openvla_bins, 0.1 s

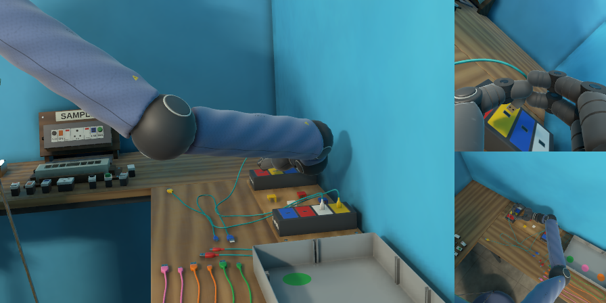R 127 -10 1731, -29 -12 95, 71 -69 13, 0, tips 0 -8 159, 15 5 160, -15 5 160. Base. Camera 537, -6 -97 -24

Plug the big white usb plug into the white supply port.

128 129 130 128 128 127 0 128 126 129 128 129 129 128 129 128 128 128 128
